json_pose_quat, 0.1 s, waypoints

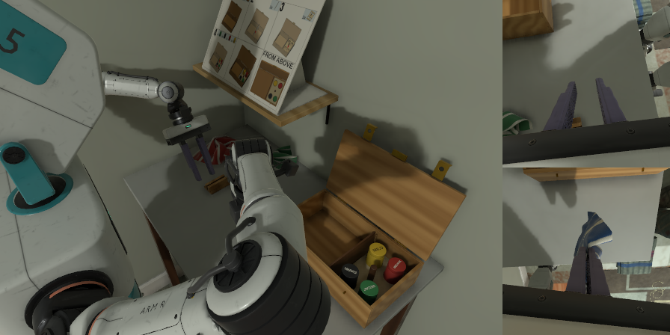R 380 -166 214, -1 1 -100, -19 -98 -1, 3. L 439 190 160, 0 -50 -87, -100 -1 0, 35. Base. Camera 143 -538 818, 41 65 -64, 82 -58 -5
{"right": {"position": [0.380, -0.166, 0.214], "rotation": [0.003, -0.995, 0.098, 0.003], "gripper": 0.003}, "left": {"position": [0.439, 0.190, 0.160], "rotation": [0.183, 0.686, -0.681, 0.182], "gripper": 0.035}, "base": [0.000, 0.000, 0.000]}

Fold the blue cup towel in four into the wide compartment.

{"right": {"position": [0.367, -0.167, 0.205], "rotation": [0.000, -0.984, 0.176, 0.005], "gripper": 0.000}, "left": {"position": [0.438, 0.190, 0.160]}}
